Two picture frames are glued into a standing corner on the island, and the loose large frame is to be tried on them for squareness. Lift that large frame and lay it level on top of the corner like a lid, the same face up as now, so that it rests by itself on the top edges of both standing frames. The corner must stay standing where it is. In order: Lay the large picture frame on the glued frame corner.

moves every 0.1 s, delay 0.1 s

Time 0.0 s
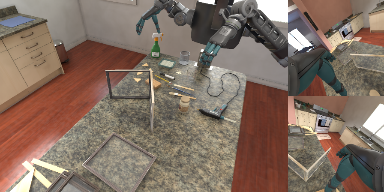C542 R511600502503599486402500483096t515488623i521606624m504606625r487607622e508557601 L574597425487599500571509570096t515512623i521394624m504394625r487393622e674602442

hold
Lm500502500
Li498500500m500519499r500511501
Li496500500m500544485r500542494
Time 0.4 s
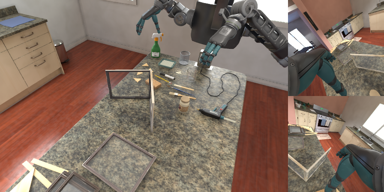C542 R511600502503599486402500483096t515488623i521606624m504606625r487607622e508557601 L574597425487599500571509570096t515512623i521394624m504395625r487393622e674602442

Li495500500m502555462r502564467
Lm502542456r503552448
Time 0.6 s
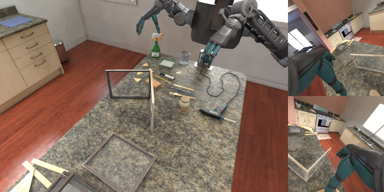C542 R511600502503599486402500483096t515488623i521606624m504606625r487607622e508557601 L574597425487599500571509570086t515512623i518395624m504427618r487422620e674602442

Li498500500m502518468r503524455
Lr501503476
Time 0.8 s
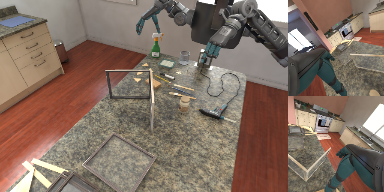C542 R511600502503599486402500483096t515488623i521606624m504606625r487607622e508557601 L574597425487599500571509570072t515512623i516396624m506455585r490460581e674602442

Lm500501494r500500492
Lm500500496r500499496
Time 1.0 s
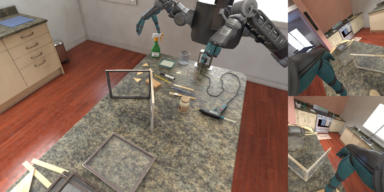C542 R511600502503599486402500483096t515488623i521606624m504606625r487607622e508557601 L574597425487599500571509570072t515512623i516395624m506456578r490460569e674602442

Rm500498500
Ri498500500m500481499r500489501
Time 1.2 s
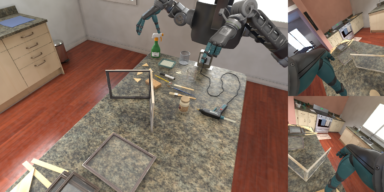C542 R511600502503599486402500483096t515488623i521606624m504606625r487607622e508557601 L574597425487599500571509570072t515512623i516395624m506456575r490460566e674602442

Ri496500500m500456485r500458494
Ri495500500m502445462r502437467
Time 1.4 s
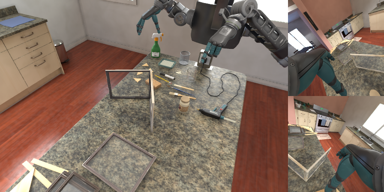C542 R511600502503599486402500483096t515488623i520606624m504594625r487600622e508557601 L574597425487599500571509570072t515512623i516395624m506456575r490459566e674602442

Rm502458456r503449447
Ri498500500m502482468r502477457
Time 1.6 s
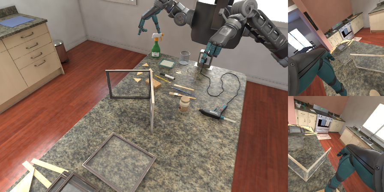C542 R511600502503599486402500483076t515488623i517605624m505553600r488551603e508557601 L574597425487599500571509570072t515512623i516395624m506456575r490459566e674602442

Rr501496479
Rm500499494r500499493
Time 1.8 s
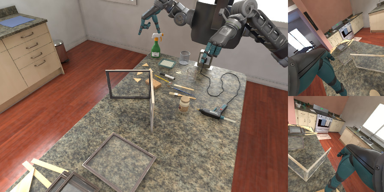C542 R511600502503599486402500483071t515488623i516604624m506544580r490540572e508557601 L574597425487599500571509570072t515512623i516395624m506456575r490459566e674602442

Rm500500496r500500495
R500497500 L500497500
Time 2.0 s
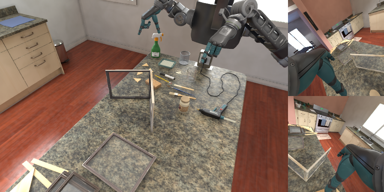C542 R511600502503599486402500483072t515488623i516605624m506544577r490539569e508557601 L574597425487599500571509570072t515512623i516395624m506456575r490459566e674602442

R500491500e500491500 L500491500e500491500
R500485500e500484500 L500485500e501485500
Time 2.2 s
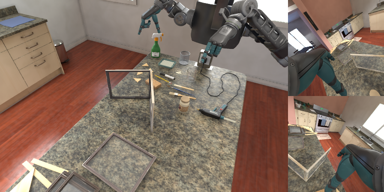C542 R511599502503599486402500483072t515488623i516605624m506544575r490540567e508557601 L574596425487599500571509570072t515512623i516395624m506456575r490459566e674602442

R500485500e499483500 L500485500e501484500
R500491500e499490500 L500491500e500490500
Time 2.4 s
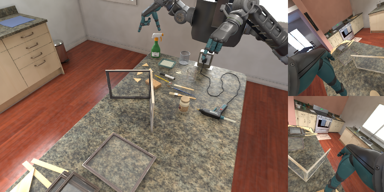C542 R511595502502599486402500483072t515488623i516605624m506544575r490540567e508554601 L574592425486599500571510570072t515512623i516395624m506456575r490459566e674598442

hold
hold
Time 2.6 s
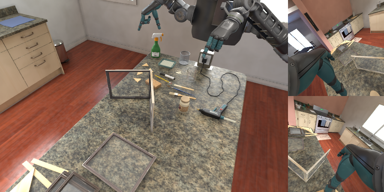C542 R511593502503599486402500483072t515488623i516605624m506544575r490540567e508551601 L574591425487599500571509570072t515512623i516395624m506456575r490459566e674596442

hold
hold
L500500500
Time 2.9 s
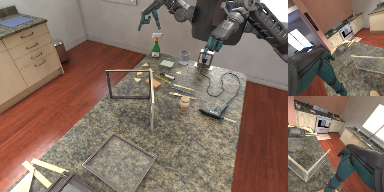C542 R511594502503599486402500483072t515488623i516605624m506544575r490540567e508551601 L574591425487599500571509570072t515512623i516395624m506456575r490459566e674596442

B502500499
B508500497
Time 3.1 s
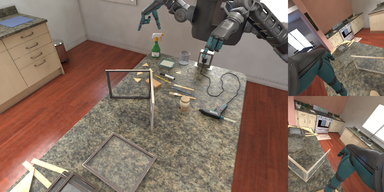C542 R511594502503599486402500483072t515488623i516605624m506544575r490540567e508551601 L574591425487599500571509570072t515512623i516395624m506456575r490459566e674596442

B517500493
B527500489
